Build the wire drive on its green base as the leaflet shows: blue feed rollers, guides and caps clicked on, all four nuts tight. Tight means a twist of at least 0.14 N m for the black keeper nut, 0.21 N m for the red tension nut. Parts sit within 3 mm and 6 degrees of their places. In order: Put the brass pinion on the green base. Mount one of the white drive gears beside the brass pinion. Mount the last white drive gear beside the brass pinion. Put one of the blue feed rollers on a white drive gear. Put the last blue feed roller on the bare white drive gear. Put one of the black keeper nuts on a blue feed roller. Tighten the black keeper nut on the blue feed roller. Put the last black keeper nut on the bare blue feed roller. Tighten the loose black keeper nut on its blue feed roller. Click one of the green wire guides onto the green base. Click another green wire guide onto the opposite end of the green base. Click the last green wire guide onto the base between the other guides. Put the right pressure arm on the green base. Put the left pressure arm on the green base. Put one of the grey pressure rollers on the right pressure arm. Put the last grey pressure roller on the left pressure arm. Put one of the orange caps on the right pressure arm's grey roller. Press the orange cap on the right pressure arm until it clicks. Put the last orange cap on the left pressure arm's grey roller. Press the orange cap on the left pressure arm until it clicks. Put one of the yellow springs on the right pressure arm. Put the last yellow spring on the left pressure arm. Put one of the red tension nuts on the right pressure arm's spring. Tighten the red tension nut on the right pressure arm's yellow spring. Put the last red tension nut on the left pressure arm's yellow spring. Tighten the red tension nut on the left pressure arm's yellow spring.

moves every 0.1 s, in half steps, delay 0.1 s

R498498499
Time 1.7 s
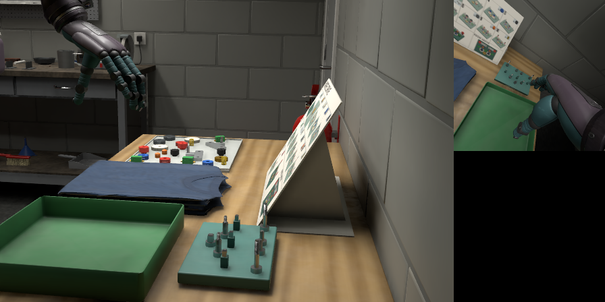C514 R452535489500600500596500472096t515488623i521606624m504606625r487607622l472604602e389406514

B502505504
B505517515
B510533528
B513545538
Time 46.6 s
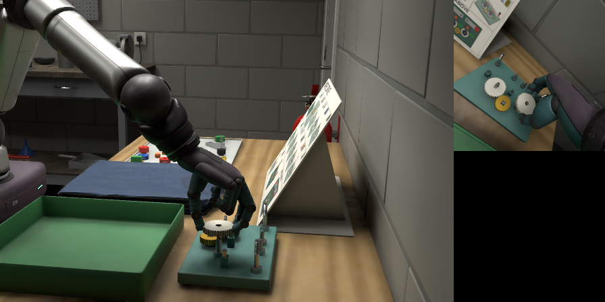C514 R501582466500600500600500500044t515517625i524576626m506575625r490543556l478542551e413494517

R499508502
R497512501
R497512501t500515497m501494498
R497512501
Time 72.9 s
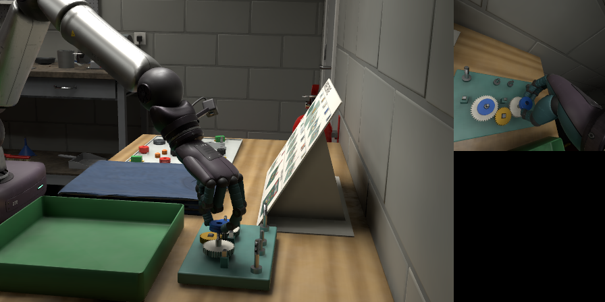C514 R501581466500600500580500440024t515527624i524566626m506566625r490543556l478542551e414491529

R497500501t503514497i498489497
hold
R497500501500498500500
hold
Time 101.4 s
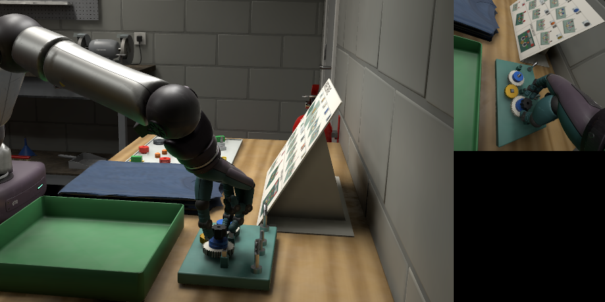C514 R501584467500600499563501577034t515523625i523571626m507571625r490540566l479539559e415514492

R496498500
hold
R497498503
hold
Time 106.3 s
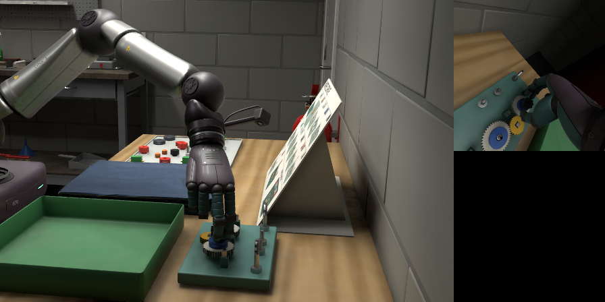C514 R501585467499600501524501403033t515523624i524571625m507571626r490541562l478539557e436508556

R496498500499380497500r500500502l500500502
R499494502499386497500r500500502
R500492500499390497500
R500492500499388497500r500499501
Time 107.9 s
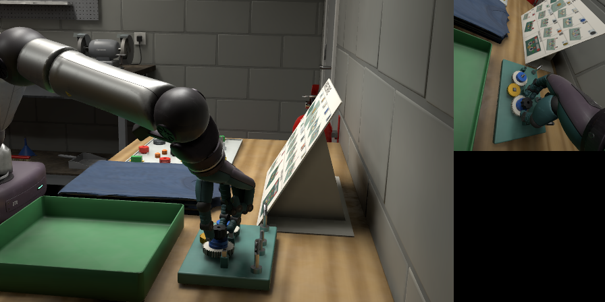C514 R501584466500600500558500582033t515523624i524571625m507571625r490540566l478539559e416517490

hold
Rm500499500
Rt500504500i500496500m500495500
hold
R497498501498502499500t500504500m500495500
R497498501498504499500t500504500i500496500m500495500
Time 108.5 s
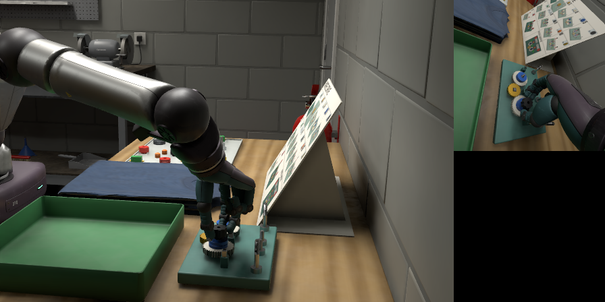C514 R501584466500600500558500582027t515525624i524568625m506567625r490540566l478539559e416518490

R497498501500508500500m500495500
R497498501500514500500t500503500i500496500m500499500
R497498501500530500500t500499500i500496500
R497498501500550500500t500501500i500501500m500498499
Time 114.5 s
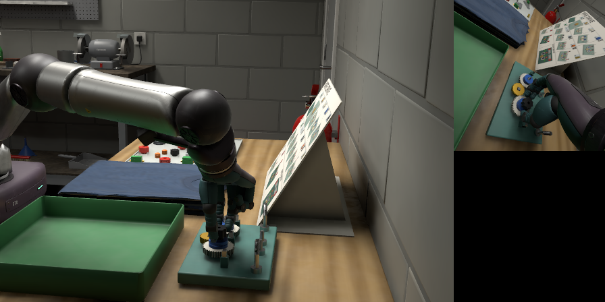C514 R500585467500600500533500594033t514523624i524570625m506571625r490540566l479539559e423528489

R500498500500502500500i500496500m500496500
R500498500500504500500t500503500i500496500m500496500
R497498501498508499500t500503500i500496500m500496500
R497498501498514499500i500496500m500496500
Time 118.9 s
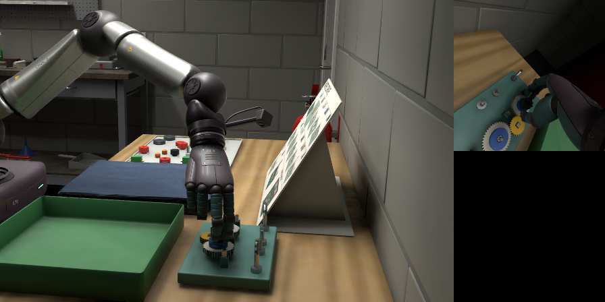C514 R501585467500600501521501402033t514523624i524571625m506571625r490540564l478540558e436509556

R497498501498386499500
R500494500499402497500l501500501
R500490500499434497500
hold
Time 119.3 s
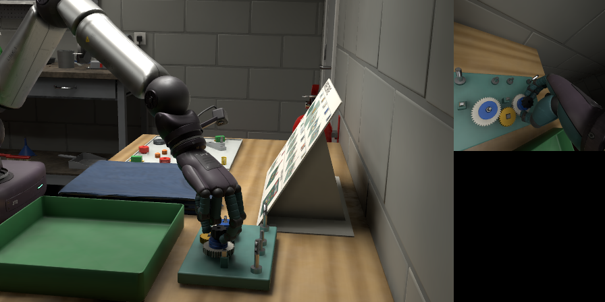C514 R500585467499600501575502433033t514523624i524571625m506571625r490540566l479539559e421494537

R501494503499488497500
hold
hold
hold
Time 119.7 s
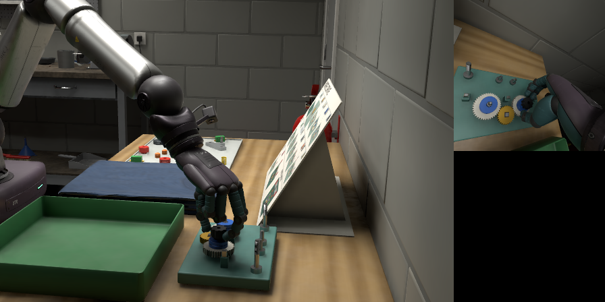C514 R500585467500600500580500441033t514523624i524571625m506571625r490540566l479539559e417492531

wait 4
Rt501504500i500496500m500495500
hold
Rt500504500i500496500
Rt500503500i500496500m500495500
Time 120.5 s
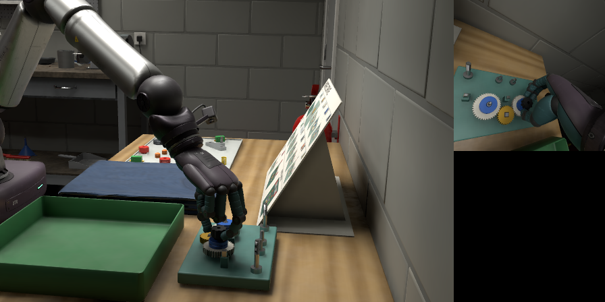C514 R500585467500600500580500441026t515526624i524567625m506566625r490540566l479539559e416492531

Rt500503500i500496500
Rt500503500i500496500m500495500
R498500499t500499500i500501500m500499500
Rt501509498i499496499m500495498r500500499l500500499
Rt502519494i499491497m500491496r500500497l500500497
Rt503526491i498487496m499487494
R497500501500512500500r500500497
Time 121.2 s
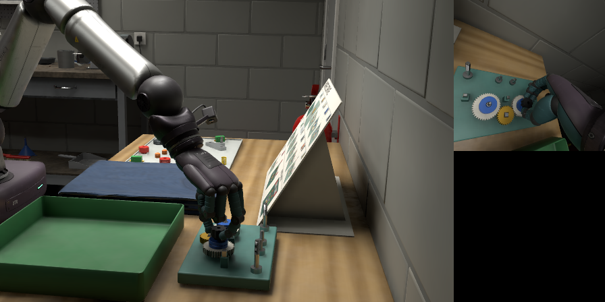C514 R500585467500600500580500441019t515530624i524563625m506563625r490540564l479539558e416492531

R497500501500536500500t503525491i498488496m499487495r500500497l501501498
R497500501502568501500i498487496l501501498
R500500500500596500500r500500497l500501498
R499500502500614500500t502524491r500500497l500500498
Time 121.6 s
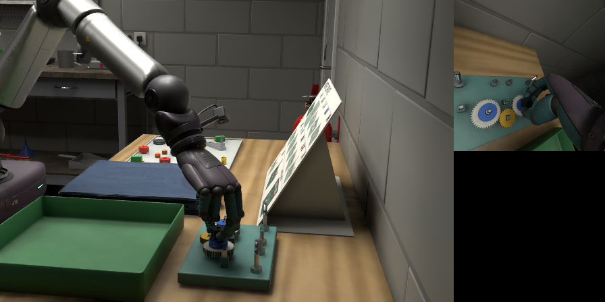C514 R500585467500600501564501423017t515531624i523564625m505562625r491540561l479540555e421494538

R499498502497624501500
R499498502497614501500t502525491r499501498l500500498
R499498502497596501500
R500498500497576501500
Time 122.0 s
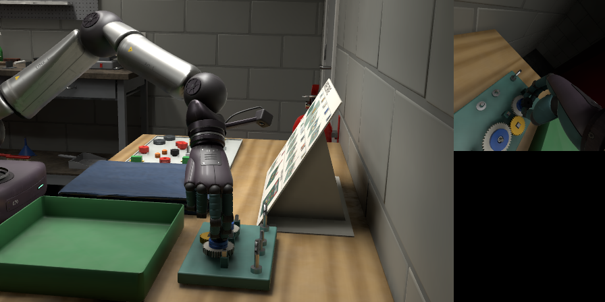C514 R501585467500600501503501400017t514530624i523563625m506562625r490540558l479540553e437509556

R498500499499566502500m500487494r500501499l500501499
R498500499500560500500
R496500500502560501500
R497498501502560501500t508525491i498490496m500485493r500501499l500501499
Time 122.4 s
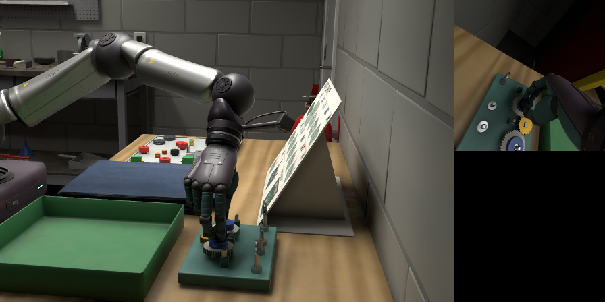C514 R501585467500600500464500407017t511531623i524562625m506564626r490541557l478541552e444521556

R497500501502560501500
R497500501500560500500
R497498501500560500500
R497498501500554500500t511524491r500501500
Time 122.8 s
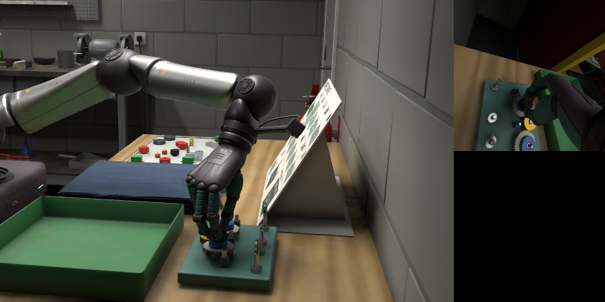C514 R501585467500600499434500425016t509531623i524561624m508564626r490542556l478542551e448529548

R497498501502546501500
R495498502503532499500t514524491m498484492
hold
hold
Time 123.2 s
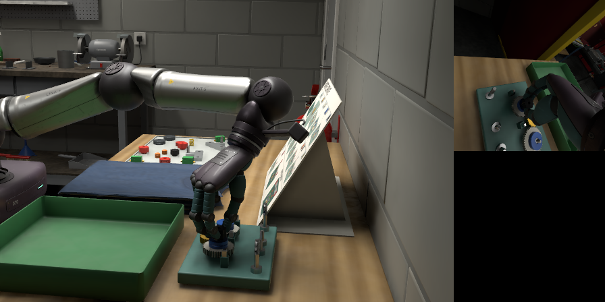C514 R501585466500600500418500443016t509531623i524561624m508564625r490543556l478542551e450535537

R497498503t515525491m498484493
R497498503500502500500
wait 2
R497498503500492500500t511519494i498492498m499488495
R497498503500484500500t504507498i499497499m500496498
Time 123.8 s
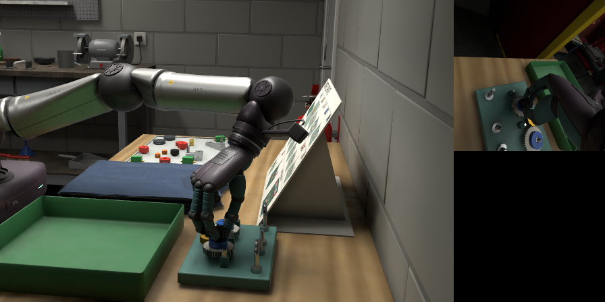C514 R501585467500600500417500444016t512531624i524561624m507564625r490543556l478542551e450535536

R497492503500484500500t500499500i500501500m500501500
R497484503500490500500t499497500i500503500m500503500
R494470513500494500500t499495500i500504500m500504500
R493456530500492500500t501492500i499508500m500507500r500498503l501498502e493478536
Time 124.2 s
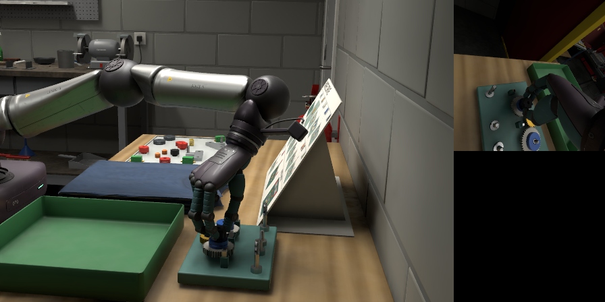C514 R501584467500600500422500438021t512529624i525564625m507566625r490543556l478542551e450533539

R489454559500486500500t503494501i499508500m500505500r500497504l500499503
R483458587500482500500i499505501m499503500r500498506l500499504
R478464619500476500500i500501500l500499503
R472470641500470500500t501500500r500500503l501497504
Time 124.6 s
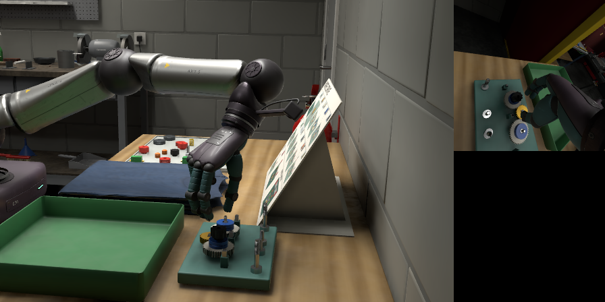C514 R500577475500600500426500433035t514522624i524573625m507572625r490540560l478541554e448527550

R470478655500466500500i500499500r500500502l501498503
R468484661500466500500r500500502l501500504
R469490663500466500500r500500502l500500502e414456630
R469494663499466502500r500500502
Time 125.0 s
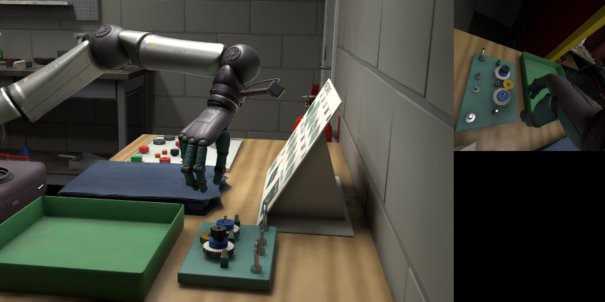C514 R495573500501600500439500420035t515522624i524572625m506572625r490540564l479539558e436516574

R469498663499466502500l500500501
R469502663501466503500
R469504663502466501500
R467506663502466501500
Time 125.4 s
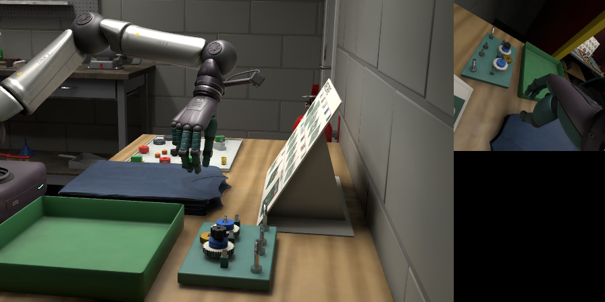C514 R490573528500600500457500410035t515522624i524572626m506572625r490540566l479539560e420510593

R469506663500464500500
R469508663500464500500
R469510663500466500500
R469512663502466501500e423504545
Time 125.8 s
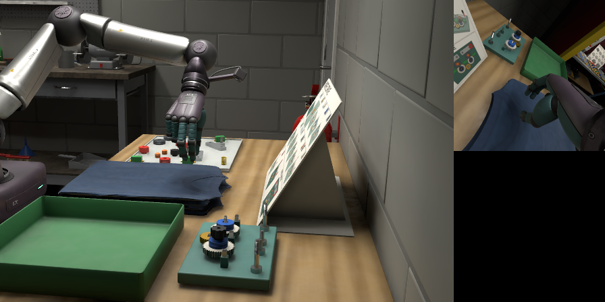C514 R485574556500600500476500403035t515522624i524572626m506572625r490540566l479539560e403506604

R469512663502466501500
R469514663502466501500
R469516663500466500500
R468518661500464500500
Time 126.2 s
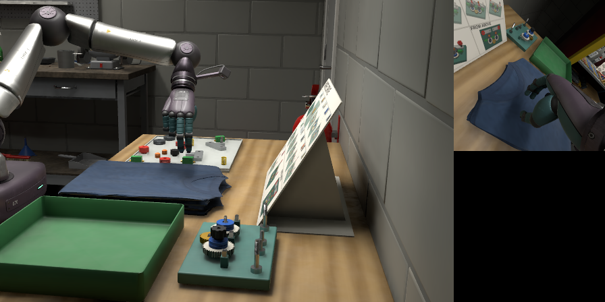C514 R480576584500600500496500400035t515522624i524572626m506572625r490540566l479539560e391507610

R470518662500464500500
R470520662502466501500
R470522662502466501500
R469524659502466501500
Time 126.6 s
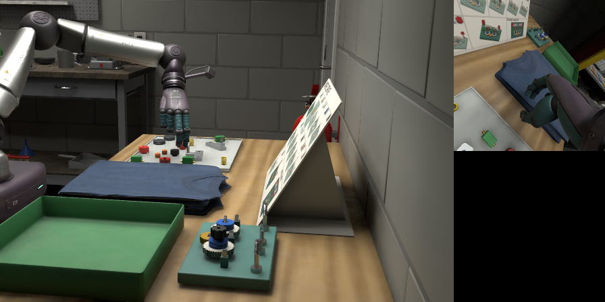C514 R475579612500600499517499401035t515522624i524572626m506572625r490540566l479539560e383510616

R471526649502468501500
R473528635502472501500e492548532
R477528610500476500500
R483526589500480500500
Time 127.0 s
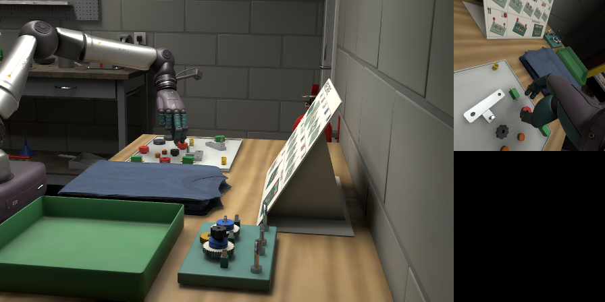C514 R470584638500600500535500406035t515522624i524572626m506572625r490540566l479539560e381517621

R487524558501486498500
R493522536503492499500
R495518515
R497512507
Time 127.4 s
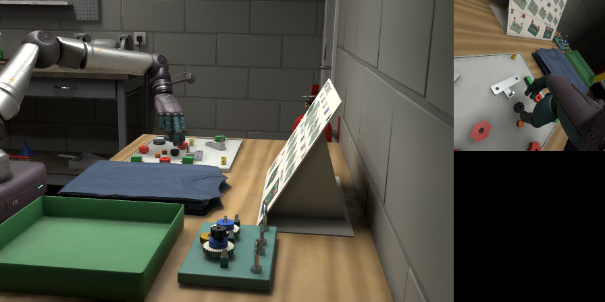C514 R468588650500600499543499410035t515522624i524572626m506572625r490540566l479539560e381523624

hold
hold
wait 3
R500498496
hold
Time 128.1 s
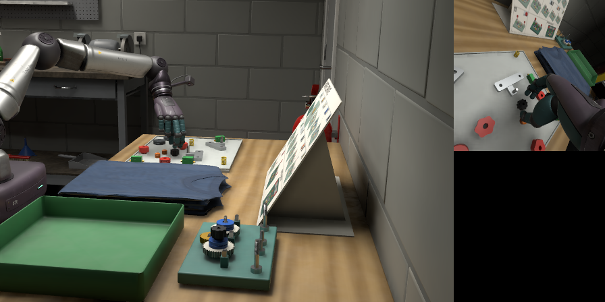C514 R467590651500600500544500410035t515522624i524572626m506572625r490540566l479539560e381523624

hold
hold
R499508497
R497520497
R496528498
